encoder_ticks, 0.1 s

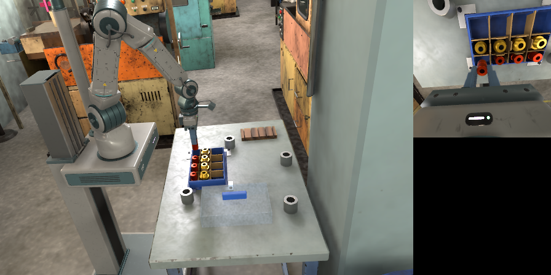R joints 38 19 51 141 -30 30 34, 367 43 99, 0 0 -100, 7 -100 0, 23. Torso joints 566. Base. Camera 598 -1079 796, -14 84 -52, 99 9 -11
2482,2263,2628,3652,1703,2393,2437,23,566,0,0,2048

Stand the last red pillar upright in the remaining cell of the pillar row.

2474,2269,2618,3653,1693,2388,2443,18,566,0,0,2048
